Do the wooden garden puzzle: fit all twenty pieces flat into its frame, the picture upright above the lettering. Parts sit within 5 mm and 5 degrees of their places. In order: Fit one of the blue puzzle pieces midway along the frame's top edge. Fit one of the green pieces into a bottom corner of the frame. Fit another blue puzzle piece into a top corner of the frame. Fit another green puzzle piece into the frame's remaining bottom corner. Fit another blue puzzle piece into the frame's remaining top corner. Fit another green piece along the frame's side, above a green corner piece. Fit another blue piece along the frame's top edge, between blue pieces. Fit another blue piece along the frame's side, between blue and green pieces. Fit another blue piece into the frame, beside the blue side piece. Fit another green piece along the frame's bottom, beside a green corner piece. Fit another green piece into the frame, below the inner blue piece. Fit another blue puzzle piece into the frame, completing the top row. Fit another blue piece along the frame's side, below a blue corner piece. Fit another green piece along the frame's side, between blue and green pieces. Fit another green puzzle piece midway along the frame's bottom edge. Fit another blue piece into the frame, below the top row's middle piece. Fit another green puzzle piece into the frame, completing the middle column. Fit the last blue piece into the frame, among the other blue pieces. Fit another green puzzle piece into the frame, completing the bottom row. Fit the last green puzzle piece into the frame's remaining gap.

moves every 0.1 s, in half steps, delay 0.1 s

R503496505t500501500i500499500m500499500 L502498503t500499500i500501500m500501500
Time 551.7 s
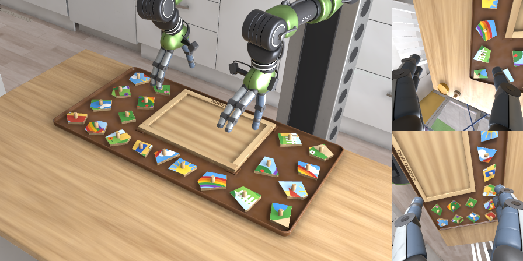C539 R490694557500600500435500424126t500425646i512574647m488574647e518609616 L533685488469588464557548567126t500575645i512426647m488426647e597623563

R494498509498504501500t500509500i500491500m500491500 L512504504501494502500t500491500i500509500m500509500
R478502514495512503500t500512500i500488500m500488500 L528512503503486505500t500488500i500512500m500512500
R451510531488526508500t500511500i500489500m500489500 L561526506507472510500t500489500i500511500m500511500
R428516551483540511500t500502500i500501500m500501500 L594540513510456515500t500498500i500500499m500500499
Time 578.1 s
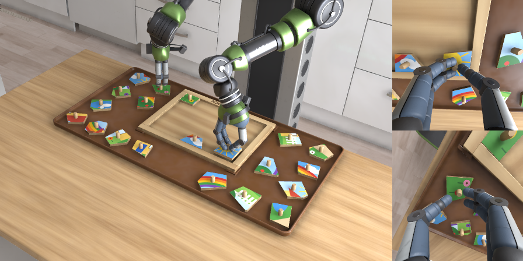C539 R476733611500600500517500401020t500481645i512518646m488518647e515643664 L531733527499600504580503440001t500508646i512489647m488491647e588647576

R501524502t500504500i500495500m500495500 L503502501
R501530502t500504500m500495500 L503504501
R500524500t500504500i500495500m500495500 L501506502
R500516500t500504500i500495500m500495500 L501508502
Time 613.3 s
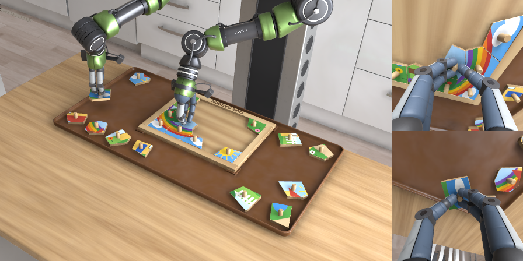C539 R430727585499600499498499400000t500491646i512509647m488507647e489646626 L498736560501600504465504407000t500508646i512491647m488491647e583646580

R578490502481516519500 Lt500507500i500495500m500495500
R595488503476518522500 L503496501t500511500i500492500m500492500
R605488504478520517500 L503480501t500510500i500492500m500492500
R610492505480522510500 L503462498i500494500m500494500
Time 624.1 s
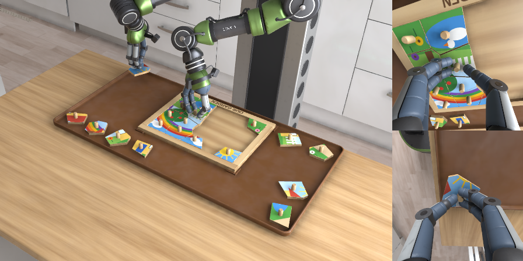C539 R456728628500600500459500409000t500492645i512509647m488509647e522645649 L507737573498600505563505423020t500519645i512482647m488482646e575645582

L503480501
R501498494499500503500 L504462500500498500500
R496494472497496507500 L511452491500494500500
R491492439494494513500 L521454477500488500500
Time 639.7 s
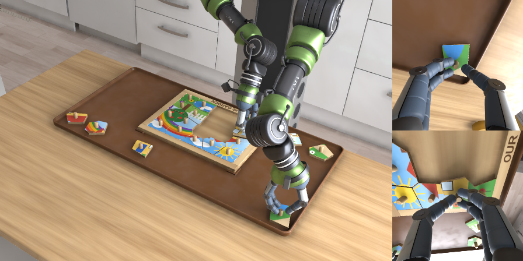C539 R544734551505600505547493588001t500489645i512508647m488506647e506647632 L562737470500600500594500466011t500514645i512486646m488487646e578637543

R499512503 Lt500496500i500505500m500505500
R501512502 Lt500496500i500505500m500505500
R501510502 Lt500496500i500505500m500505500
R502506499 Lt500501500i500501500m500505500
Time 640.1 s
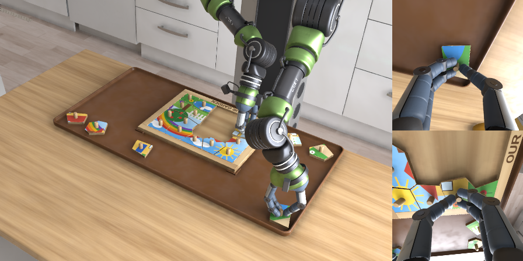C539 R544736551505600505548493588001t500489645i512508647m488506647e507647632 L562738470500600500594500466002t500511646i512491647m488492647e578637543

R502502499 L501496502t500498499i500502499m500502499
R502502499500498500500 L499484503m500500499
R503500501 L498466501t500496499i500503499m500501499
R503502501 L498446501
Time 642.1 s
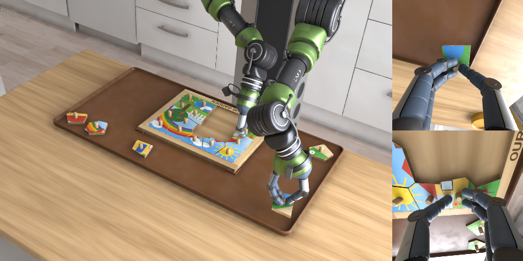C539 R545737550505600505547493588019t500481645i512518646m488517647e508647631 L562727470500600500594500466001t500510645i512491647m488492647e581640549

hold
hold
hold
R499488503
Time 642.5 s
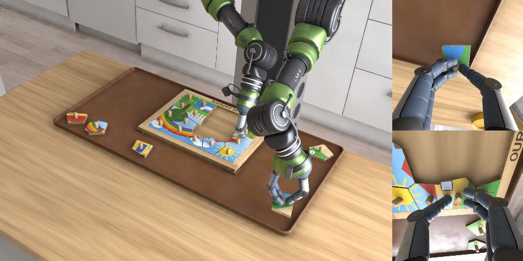C539 R545737550505600505547493588020t500481645i512519647m488518647e508647631 L562727470500600500594500466001t500510645i512491647m488492647e581640549

R499470503
R492456503500506500500 L495496515497494502500
R481452503498514501500 L490494540489484505500
R454460503499524503500 L479492575480472510500
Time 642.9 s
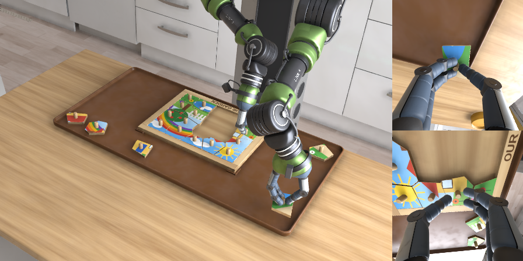C539 R544731550505600505549493587020t500481645i512519647m488518647e506647633 L562727471499600498595500469001t500510645i512491647m488492647e581641551

R421474506500534504500 L470490612472462516500
R382488509500544504500 L462488641474456519500
R349496509500550504500 L457490659482452521500
R326498510500554504500 L454492665492450522500
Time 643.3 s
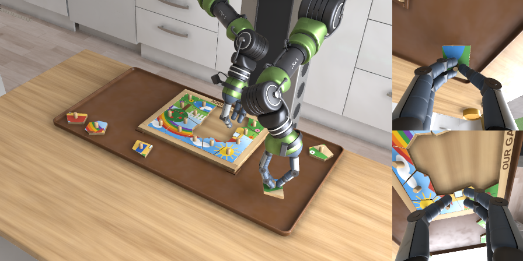C539 R528728551504600504566494575020t500481645i512519647m488518647e503647637 L556726490493598484599506490001t500510645i512491647m488492647e589646570

R316498509500556504500 L454496668501448521500
R311500513499556506500 L454500668507448519500
R310500511499558506500 L454500668512450518500
R311500513499558506500 L452500669515450519500
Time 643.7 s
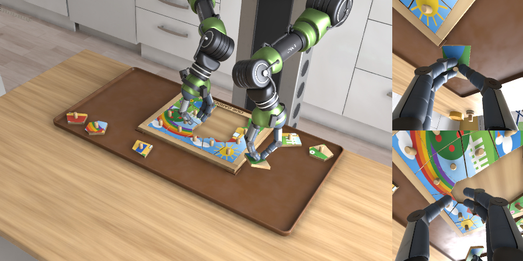C539 R499728552504600503585495552020t500481645i512519647m488518647e502647641 L548725516487597481597516517001t500510645i512491647m488492647e598647582

R310500511500558507500 L453500671517450520500
R310498511500556507500 L453500671519450519500
R308498512500556507500 L453500671522450516500
R307498510499556506500 L452500669525450513500
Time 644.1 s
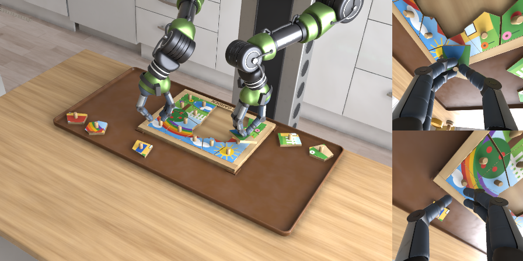C539 R470728553503600502597497523020t500481645i512519647m488518647e502647637 L540725542482597484587523544001t500510645i512491647m488492647e606647587

R307498510499556506500 L452502669528450506500
R320502509499556506500 L454512661527450497500
R342506509499552506500 L457524644524452485500
R379514509499546506500 L465536615518458479500
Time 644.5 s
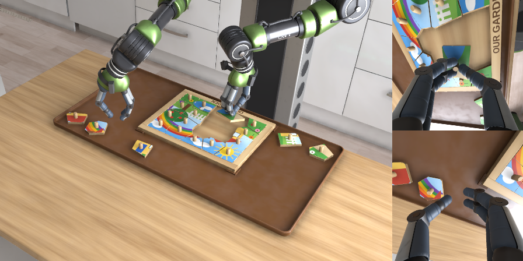C539 R441729554502600500600498493020t500481645i512519647m488518647e496646625 L533727567485599492571516568001t500510645i512491647m488492647e608647585

R418522505499536506500 L474540581512466478500
R454524503499526503500 L484534549508476483500
R478516502 L492522524
R494508502
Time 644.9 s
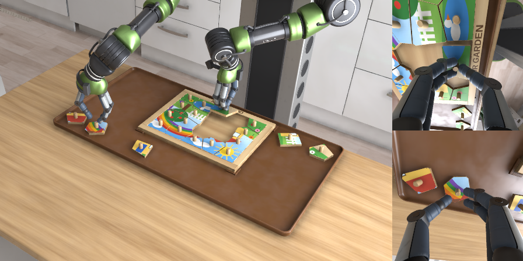C539 R430732554501600500597499477020t500481645i512519647m488518647e490644619 L529732577497600495561506579001t500510645i512491647m488492647e600647582

hold
hold
hold
hold
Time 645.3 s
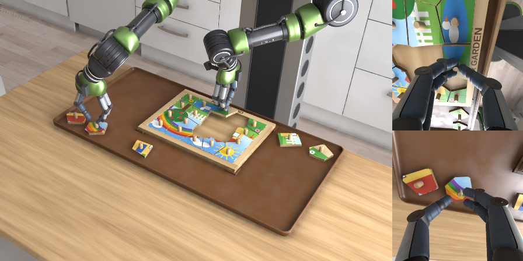C539 R430733554500600500597500476020t500481645i512519647m488518647e490644618 L529733577497600496560505580001t500510645i512491647m488492647e600647582

R502512499t500504500i500494500m500495500 L500502500501498502500
R502524499 L502504499503498501500
R503530501t500504500i500494500m500495500 L503506501
R503524501t500505500i500494500m500495500 L503508501
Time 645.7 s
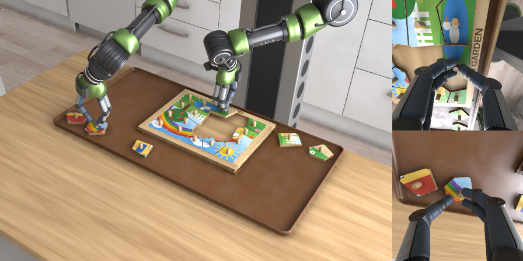C539 R430736554500600500597500476012t500484645i512513647m488514647e489644617 L529733577497600497560504580001t500510645i512491647m488492647e600647582

R503514501i500494500m500495500 L501510502
Rt500504500i500494500m500495500 L501512502
Rt500505500i500494500m500495500 L501512502
Rt500502500m500495500 L501510502
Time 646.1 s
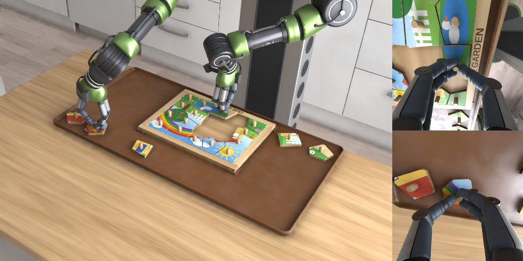C539 R430738554500600500597500476002t500489646i512508647m488509647e488643616 L529735577497600497560504580001t500510645i512491647m488492647e599647582

Rt500502499i500497498m500498499 L500508504
R501498502
R501484502 L500502504
R501466502 L500500504
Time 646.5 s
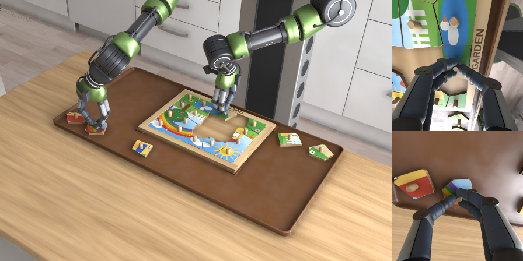C539 R430737554500600500597500476001t500489645i512507646m488508647e488644616 L529736578497600497560504580001t500510645i512491647m488492647e598647582

R501444502
R501434502 L502502503
R501446502
L501502502
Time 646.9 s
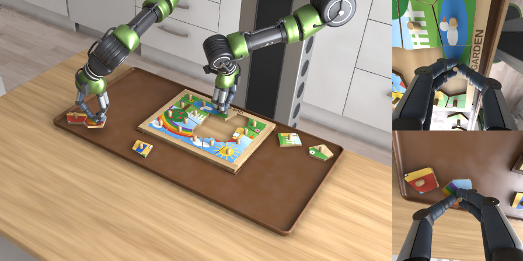C539 R430729554500600500597500476001t500489645i512507646m488508647e491645620 L529736578497600497560504580001t500510645i512491647m488492647e599647582

hold
hold
hold
R525498498500490500500 Li500502499
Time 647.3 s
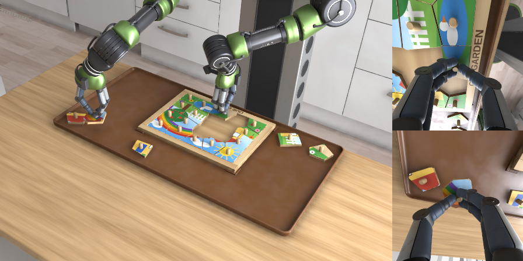C539 R430727554500600500597500476001t500489645i512507646m488508647e491645620 L529737578497600497560504580001t500510645i512491647m488492647e598647582

R551498498500480500500 Lt500501499i500499499m500499499
R580498498500468500500 Lt500506500i500494500m500494500
R597498499500462500500 L501498502t500509500i500491500m500490500
R609498496499456498500 L501480502i500491501m500490501
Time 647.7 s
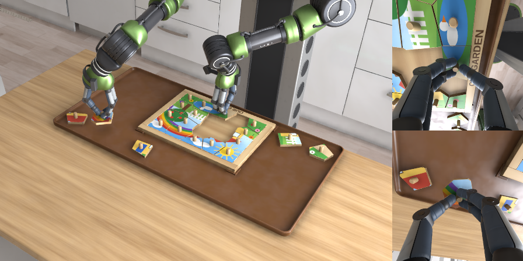C539 R440727554500600500599500489001t500489645i512507646m488508647e496646625 L529737578497600497560504580010t500514645i512487646m488488646e598647582

R618500495499452498500 L504462500498502501500i500495500m500494500
R621500496501450497500 L513450494498512501500
R623500495501450497500 L526452485498528504500
R623498495499450498500 L552464469495554508500
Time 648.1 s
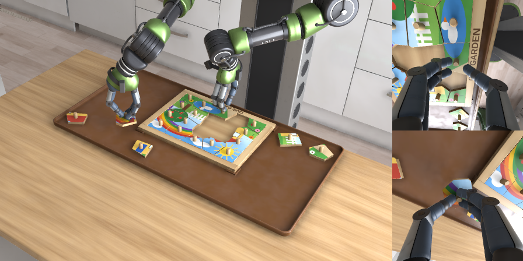C539 R458727553501600501599499516001t500489645i512507646m488508647e501647634 L530730577496600497564505577020t500519645i512482646m488482646e602647582

R624498496499452498500 L578478455492580510500
R624500496498450497500 L602488441488606508500
R624500496500450496500 L616494432485624503500
R624500496500450496500 L624496427482634495500
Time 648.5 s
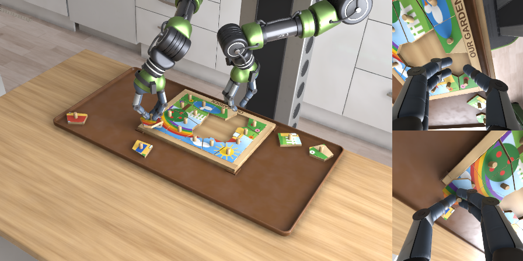C539 R478727552501600501591499541001t500489645i512507646m488508647e503647642 L543728569488599496592512537020t500519645i512482646m488482646e614646586

R622500497500450496500 L628498425481640489500
R622498497498450497500 L628498425480642484500
R619500497498452497500 L625502424485640481500
R613508498498454497500 L618508429491630479500
